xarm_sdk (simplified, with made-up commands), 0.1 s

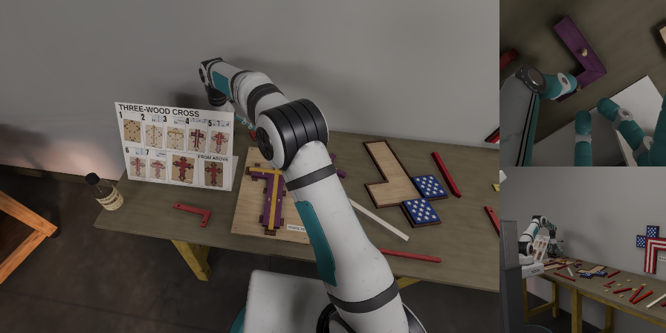R 637 400 58, 0 0 -100, -100 4 0, 31, tips 0 -24 146, 113 -37 129, 14 19 147, -14 19 147, -113 -37 129. Base. Camera 17 201 705, 60 9 -80, 15 -99 0
arm.set_servo_cartesian([636.6, 399.9, 58.5, 180.0, -0.3, -92.0])
arm.set_gripper_position(169)
arm.move_thumb(0.0, -23.6, 146.5)
arm.move_index(112.6, -36.8, 129.2)
arm.move_middle(13.6, 19.4, 146.5)
arm.move_ring(-13.6, 19.5, 146.6)
arm.move_little(-113.2, -36.6, 128.9)
base.move(0.0, 0.0, 0.0)

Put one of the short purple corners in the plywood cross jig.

arm.set_servo_cartesian([636.6, 399.8, 50.4, 180.1, 0.0, -92.2])
arm.move_thumb(0.0, -23.7, 146.8)
arm.move_index(112.6, -36.9, 130.1)
arm.move_middle(13.5, 18.9, 146.5)
arm.move_ring(-13.5, 19.0, 146.6)
base.move(0.0, -0.2, 0.0)
